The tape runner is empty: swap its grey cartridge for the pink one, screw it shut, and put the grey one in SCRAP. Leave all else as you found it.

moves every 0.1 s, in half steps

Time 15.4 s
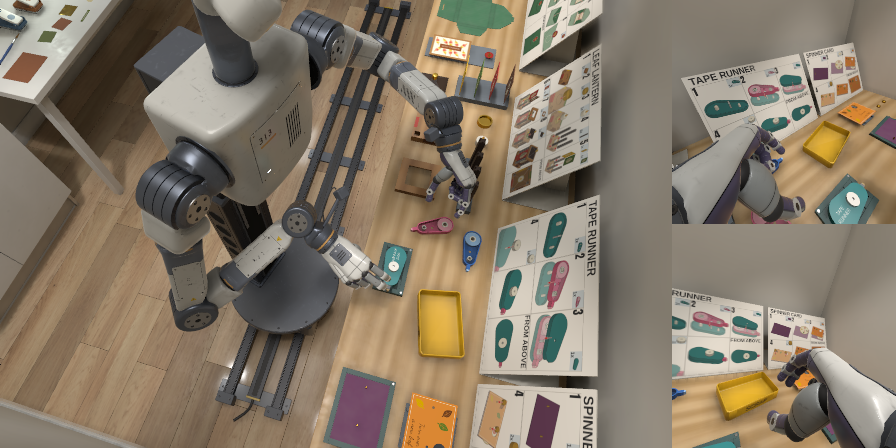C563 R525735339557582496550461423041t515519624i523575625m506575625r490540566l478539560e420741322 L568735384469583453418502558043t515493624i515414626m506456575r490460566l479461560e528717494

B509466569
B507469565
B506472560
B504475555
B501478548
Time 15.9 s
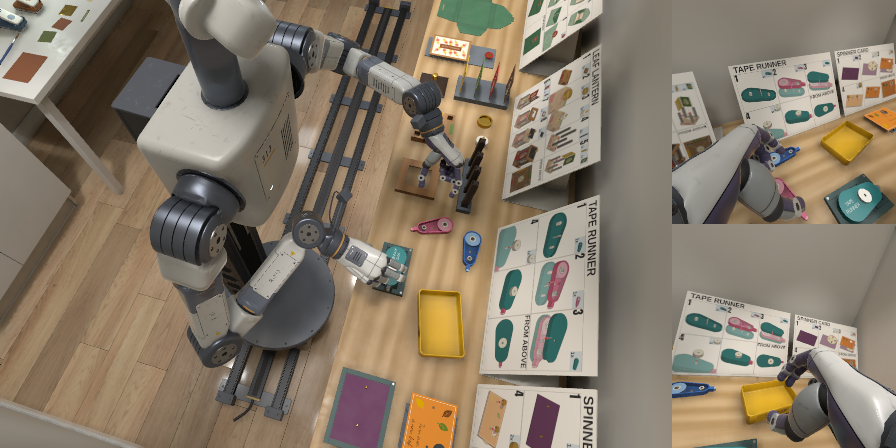C563 R533735344556582510567461437041t515519624i523575625m506575625r490540566l478539560e434741303 L564735398482583447407502536043t515493624i515414626m506456575r490460566l479461560e502717495

B500481542
B501484536
B501488530
B499491523
B499494516
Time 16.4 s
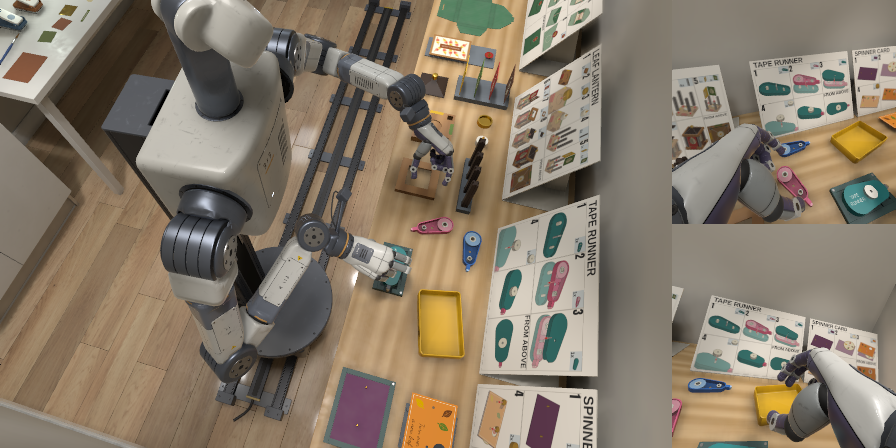C563 R536735348555582516574461445041t515519624i523575625m506575625r490540566l478539560e443741295 L561735405487583445403502526043t515493624i515414626m506456575r490460566l479461560e486717495

B500496509
hold
hold
hold
hold
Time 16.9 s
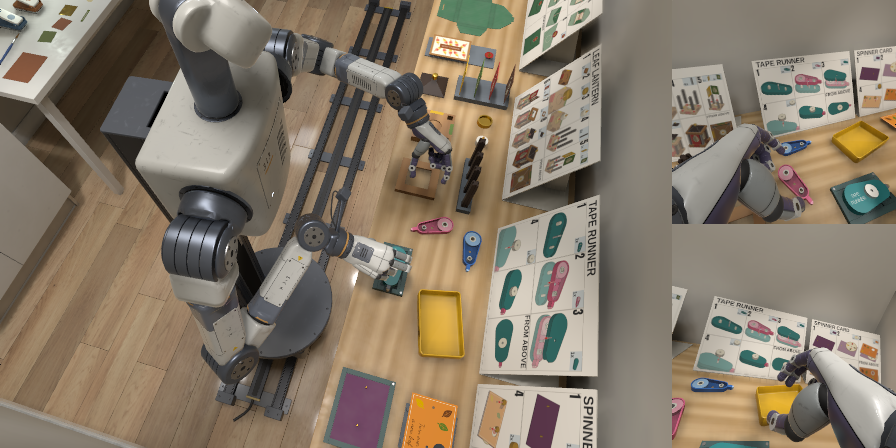C563 R536735348555582517574461446041t515519624i523575625m506575625r490540566l478539560e444741294 L560735406488583445403502525043t515493624i515414626m506456575r490460566l479461560e484717494

hold
hold
hold
R504520509496500511500
R508540518493500523500
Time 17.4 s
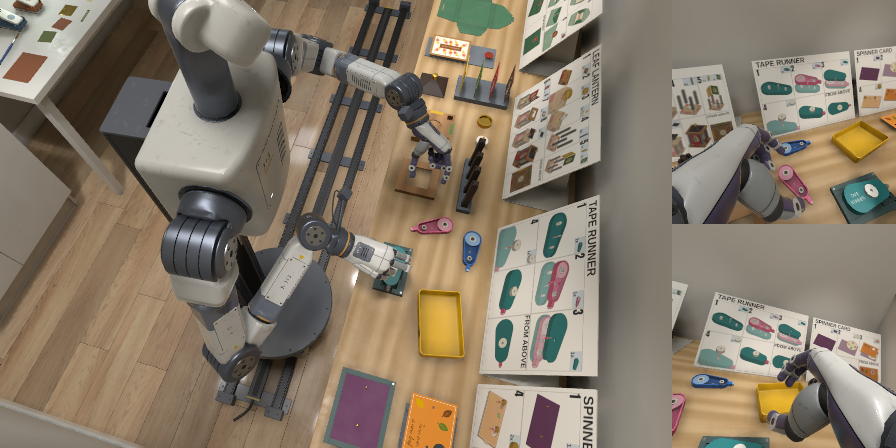C563 R536737349551584515576463446041t515519624i523575625m506575625r490540566l478539560e444742295 L560735406488583445403502525043t515493624i515414626m506456575r490460566l479461560e484717494

R513550525492500530500
R515552524491500535500
R513552523489500538500e547508547
R513552523487500539500
R512552521488500536500
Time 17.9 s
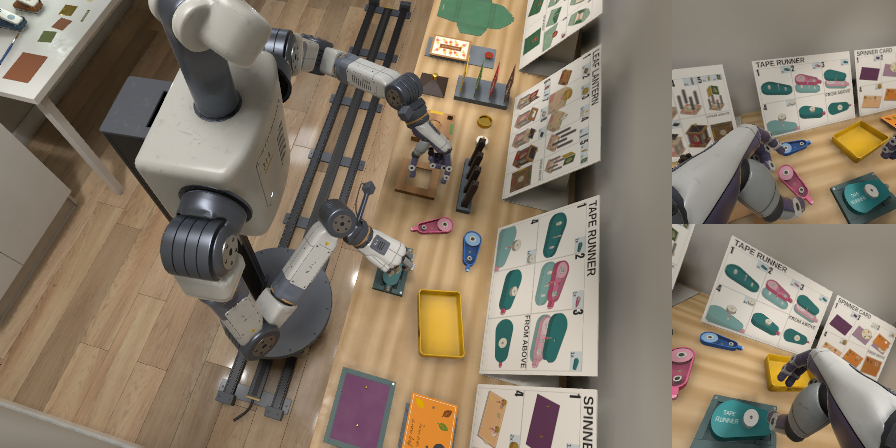C563 R538751355523597506584484449041t515519624i523575625m506575625r490540566l478539560e454744307 L560735406488583445403502525043t515493624i515414626m506456575r490460566l479461560e484717494

R512554521490500535500
R510554517491500533500
R509552516493500527500
R506554508495500518500
R502550505e499500498
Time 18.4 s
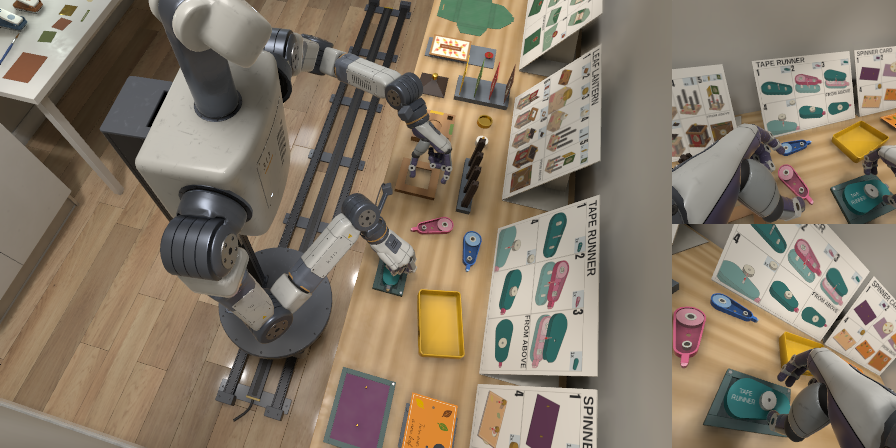C563 R540765359500600500586500449041t515519624i523575625m506575625r490540566l478539560e461744316 L560735406488583445403502525043t515493624i515414626m506456575r490460566l479461560e484717494

R500544500
R500532500
R500518500
hold
hold
hold
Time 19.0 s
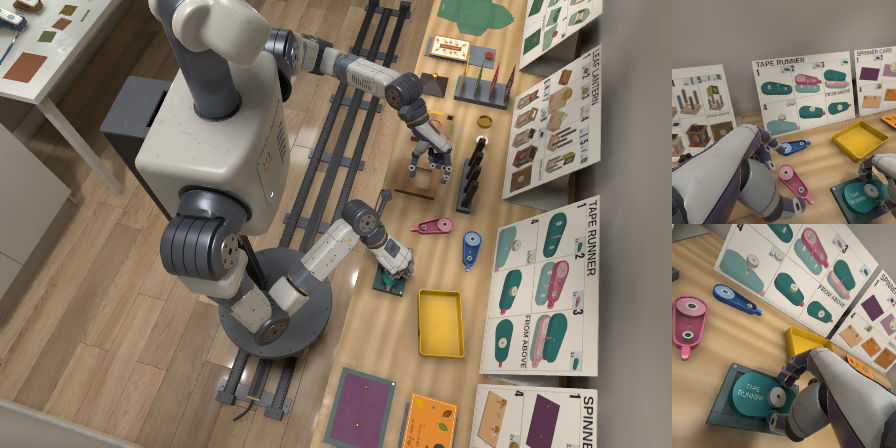C563 R540771359500600500586500449041t515519624i523575625m506575625r490540566l478539560e460745315 L560735406488583445403502525043t515493624i515414626m506456575r490460566l479461560e484717494

R500506500t500506500i500495500m500494500
R500510500t500512500i500489500m500488500
R500510500t500511500i500489500m500488500
Rt500501500i500499500m500499499
Rt500505498i500499499m500499498r500500498l501500499
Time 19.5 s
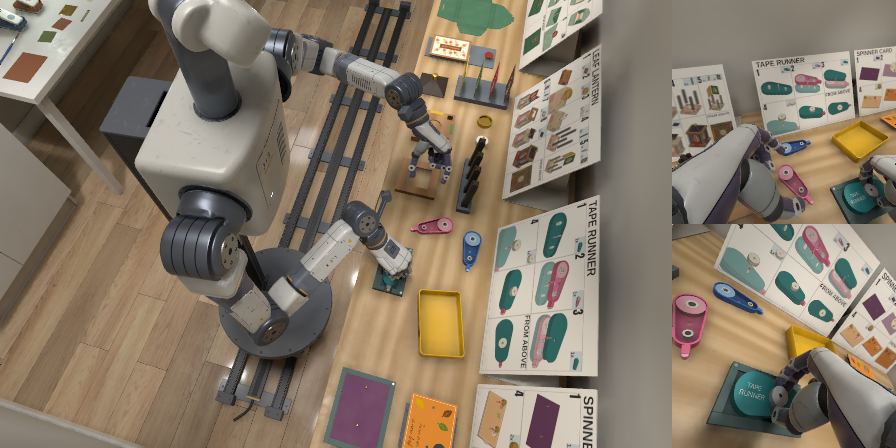C563 R540772359500600500586500449024t515527624i524567625m506566625r490540566l478539560e459745315 L560735406488583445403503525043t515493624i515414626m506456575r490460566l479461560e484717494

R500500500500498500500t501511497i499497499m500496498r500500497l501500497
R500500500500488500500t501514496i499494498m500494498r500500497
R500500500500474500500i499493498m500493498r500500497l501500497
R500500500500456500500r500500497
R502500499500438500500t500512497r500500497l500500498
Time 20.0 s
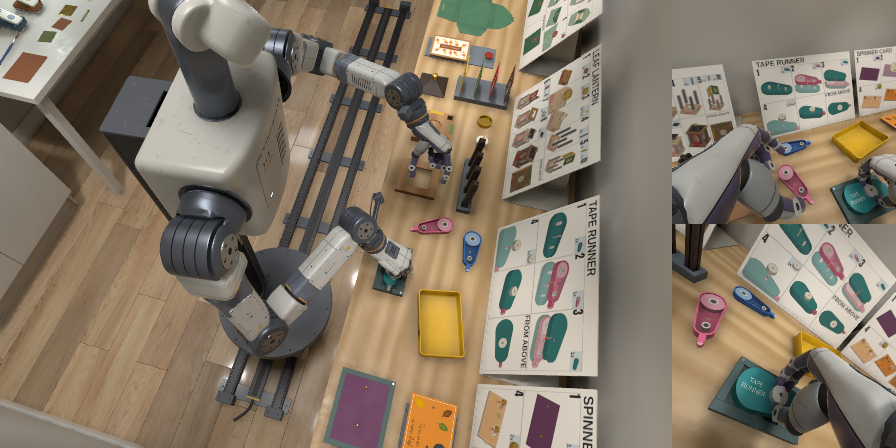C563 R539772359500600500593500464020t516530624i523566625m506565624r490540562l479539556e459744309 L560735406488583445403503525043t515493624i515414626m506456575r490460566l479461560e484717494

R502500499500414500500r500500497l500500498e518472393
R502500499501394502500l500500498
R501500497501382502500t500513496r500501497l500501498
R500500500503382501500
R500500500503382501500
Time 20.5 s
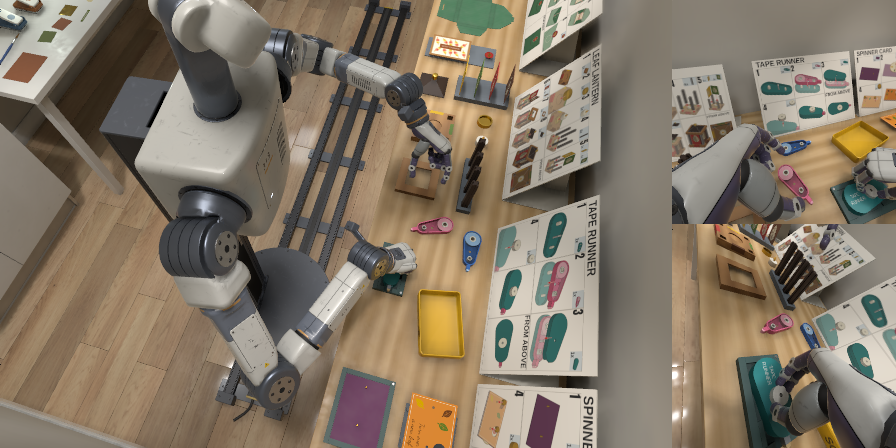C563 R540772359500600499581501559020t515530624i523565624m506564624r490541557l479540553e468732281 L560735406488583445403502525043t515493624i515414626m506456575r490460566l479461560e484717494

R500500500503386501500r499501499l500501499
R499500498503388501500
R500500500503392501500
R500500500501390502500r500502499l500501499
R500500500501386502500
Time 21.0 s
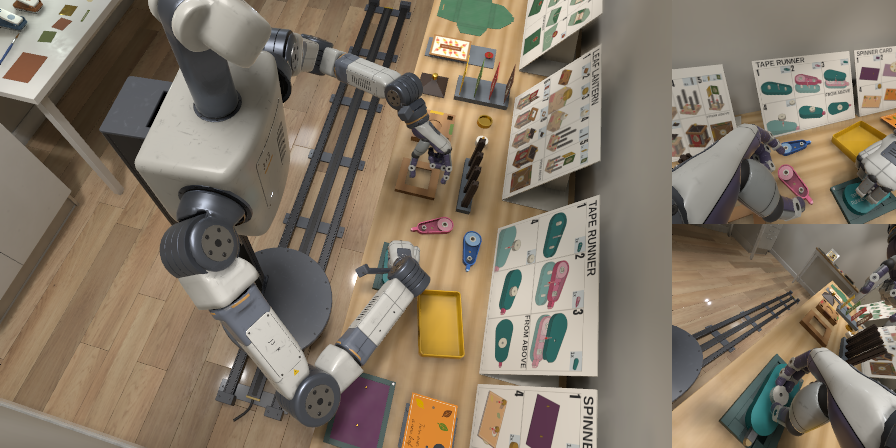C563 R540772358501600499497501600020t515530624i523565624m506565624r490543556l478542551e489716272 L560735406488583445403502525043t515493624i515414626m506456575r490460566l479461560e484717494

R500500500501384502500
R501500502501382502500
R501500502501380502500
R499500503498380501500e580466585
R498500501498382501500e575458584
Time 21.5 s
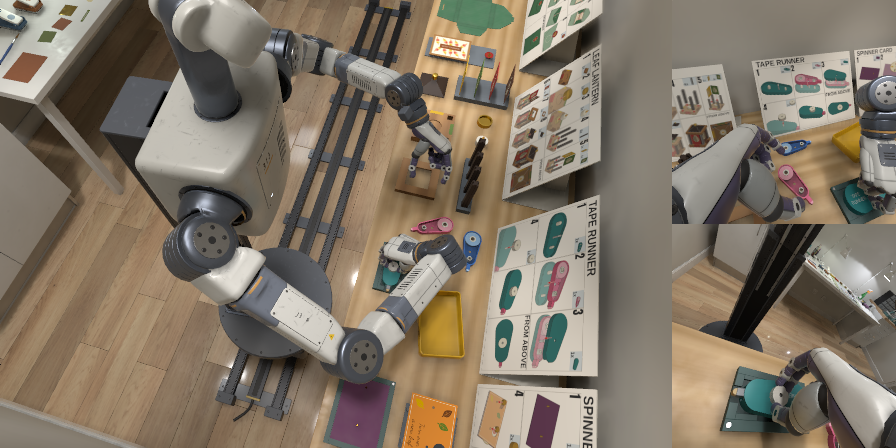C563 R540772358500600501419500558020t515529624i523565624m506564624r490543556l478542551e509709289 L560735406488583445403502525043t515493624i515414626m506456575r490460566l479461560e484717494

R500500500498382501500
R500500500498410501500
R500500500498452501500
hold
hold
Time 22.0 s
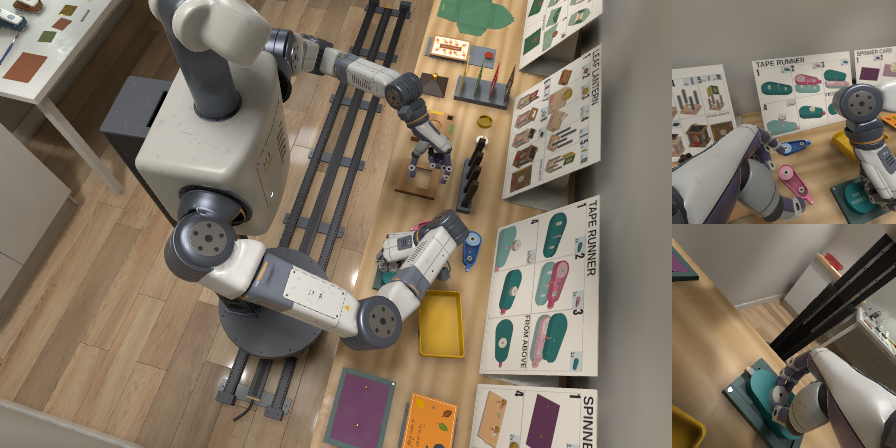C563 R540772358500600500400500500020t515529624i523565624m506564624r490543556l478542551e517704302 L560735406488583445403503525043t515493624i515414626m506456575r490460566l479461560e484717494

hold
hold
hold
R498500501500504500500t500508498i500497500m500496499
R498500501502512499500t500501500i500499500m500499500
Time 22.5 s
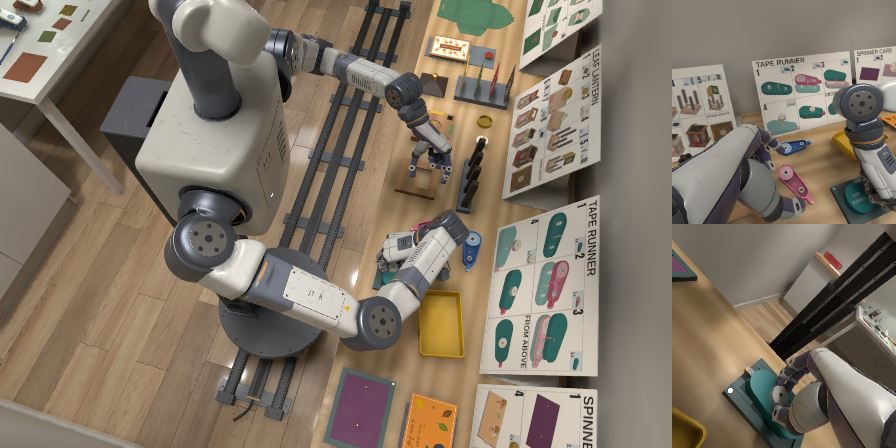C563 R540772358500600500400500502021t515529624i524566625m506565625r490543556l478542551e517704302 L560735406488583445403502525043t515493624i515414626m506456575r490460566l479461560e484717494

R500498500502540499500t500498500i500502500m500502500
R500498500500570500500t500497500i500504500m500504500e474510448
R499498498500598500500t500496500i500505500m500505500
R499498498500612500500i500502500
R499498498500618500500r500499501l500499501
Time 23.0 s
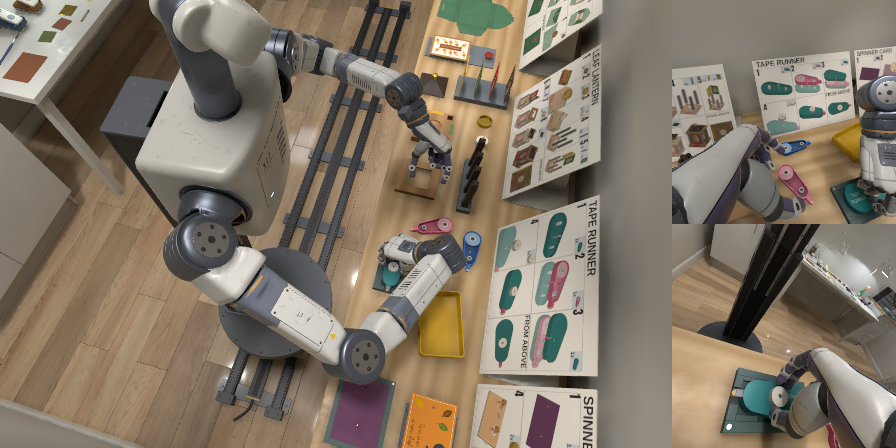C563 R540772358500600499426500568031t515524624i524570625m506570625r490543556l478542551e509708288 L560735406488583445403502525043t515493624i515414626m506456575r490460566l479461560e484717494

R499498498500620500500t500498500i500501500m500502500r500500503l500500503
R499498498502620499500t500498500r500499504l500499504e422516419
R500498500501618497500i500502500r500497505l501498506
R500498500501614497500r500498506e420524450
R498498501502608499500m500501500l500500502
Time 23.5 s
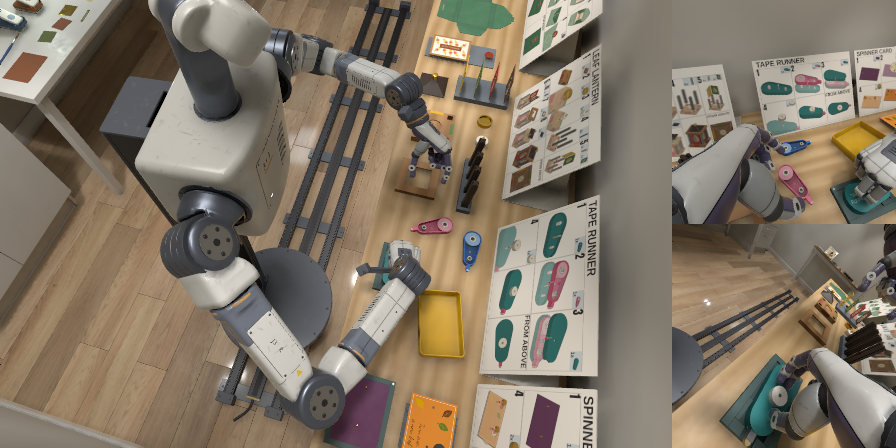C563 R539772358499600499519501598034t515522624i524572625m506572625r490540563l478540558e491713271 L560735406488583445403503525043t515493624i515414626m506456575r490460566l479461560e484717494

R498500501502604499500r500500502l500500502
R499500503501604497500r500500502e426560516
R499500503499608498500
R501498502499612498500l501499501
R503498501498618496500t500499500
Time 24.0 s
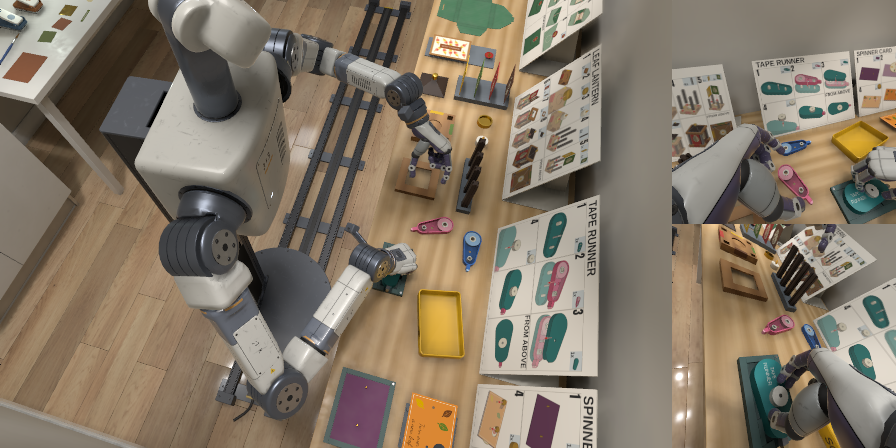C563 R539772358499600501590501544035t515522624i524572625m506572625r490540566l479539560e473728276 L560735406488583445403502525043t515493624i515414626m506456575r490460566l479461560e484717494

R503500501498620496500
R500500500497620499500
R500500500497622499500e480552641
R498498501497600499500
R499498503497556499500
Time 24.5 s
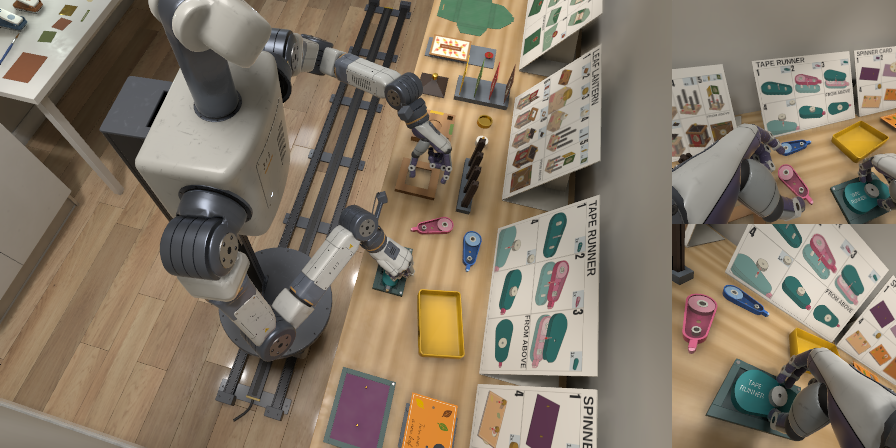C563 R539772358500600501588500452036t515521624i524572625m506572625r490540566l479539560e463743306 L560735406488583445403502525043t515493624i515414626m506456575r490460566l479461560e484717494

hold
hold
hold
R500502500498502501500t500504500i500497500m500496500
R503504501t500503500m500497500
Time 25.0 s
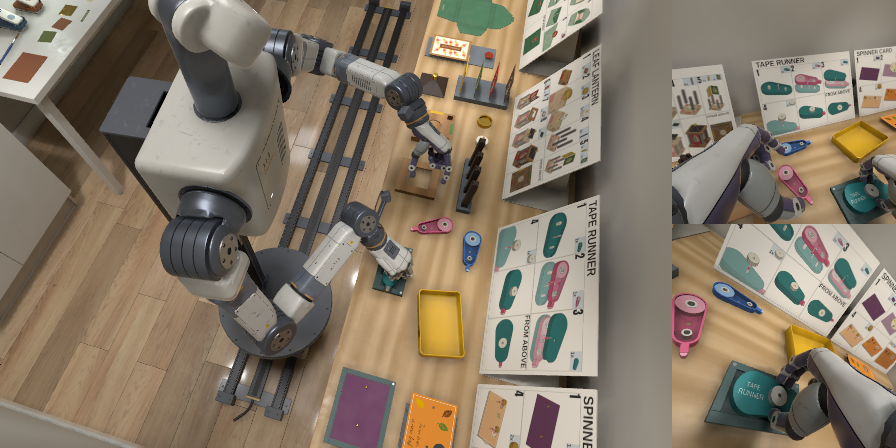C563 R539772358500600500586500449032t515523624i524570625m506570625r490540566l479539560e464743310 L560735406488583445403503525043t515493624i515414626m506456575r490460566l479461560e484717494

Rt501505500i500499500r500500499l500500499
R502502499500498500500t500503500i500497500m500496500r500500501
R499500498500488500500t500503500r500500501
R499500498500474500500t500503500i500497500m500496500
R500500500500456500500i500497500m500496500
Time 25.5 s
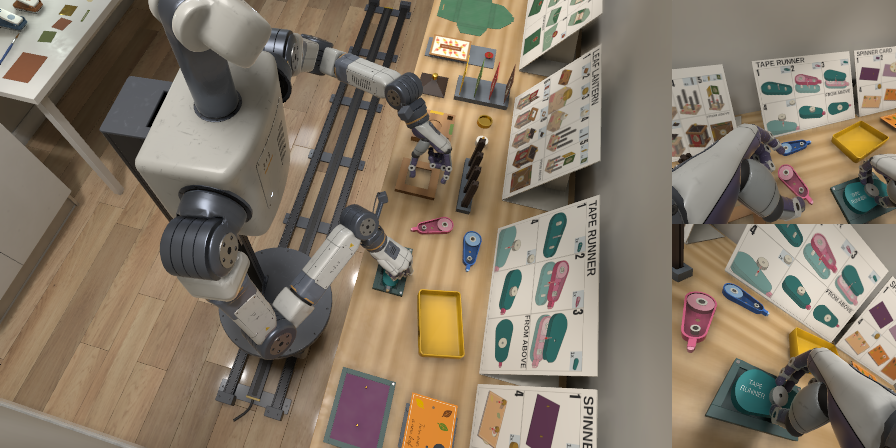C563 R539772358500600499592500460024t515527624i524567625m506566625r490540567l479539559e464743307 L560735406488583445403503525043t515493624i515414626m506456575r490460566l479461560e484717494

R500500500500440500500t500498500i500497500m500501500r500500499e506480425
R502500499500414500500i500496500
R500502500500394500500t500503499i499500500m500498499
R499500498502384499500t500510498i499498499m500494499r500500498l500501499e539432377
R499500498503380501500t501516497i499495499m500492498r500500497l501500497
